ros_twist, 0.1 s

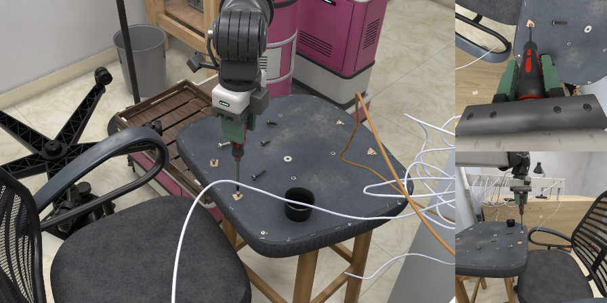R 572 558 842, 0 0 -100, -95 -30 0, 30. Camera 1015 1031 1399, -48 -55 -69, -75 67 -1

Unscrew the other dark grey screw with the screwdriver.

twist: {linear: {x: 0.000, y: 0.004, z: 0.001}, angular: {x: 0.00, y: 0.00, z: -2.13}}
gripper: {position: 0.000}
